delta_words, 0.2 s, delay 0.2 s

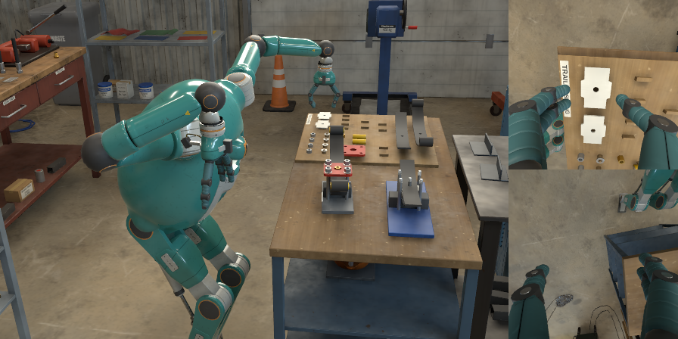R -116 655 1338, 0 100 0, 31 0 95, 126, tips 0 -75 146, 12 74 147, -12 74 147. L 262 813 2439, -2 100 1, 98 2 -17, 66, tips 0 42 145, 12 -41 146, -12 -41 146. Base. Camera 886, -1 41 91, 100 4 0

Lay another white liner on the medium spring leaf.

R right 0i500500500 L right 4 down 22 near 3 ccw 1 open 1t500500500i500500500m500500500 B500500500
